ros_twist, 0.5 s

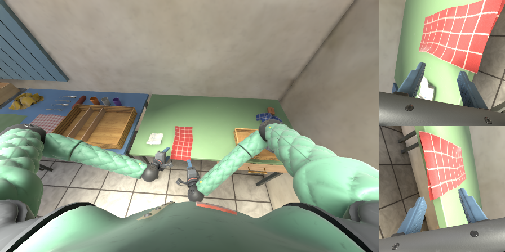R 442 6 844, 90 18 -40, 42 -2 91, 56. L 510 147 883, 79 -29 -53, -55 3 -83, 56. Base. Head 0 52. Camera 137 3 1668, 61 0 -79, 0 -100 0

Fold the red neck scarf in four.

right_twist: {linear: {x: -0.003, y: 0.004, z: -0.051}, angular: {x: -0.03, y: -0.39, z: -0.03}}
right_gripper: {position: 0.061}
left_twist: {linear: {x: -0.079, y: -0.005, z: -0.097}, angular: {x: -0.02, y: -0.59, z: 0.04}}
left_gripper: {position: 0.061}
cmd_vel: {linear: {x: 0.000, y: 0.000}, angular: {z: 0.000}}
head: {pan: 0.00, tilt: 0.00}
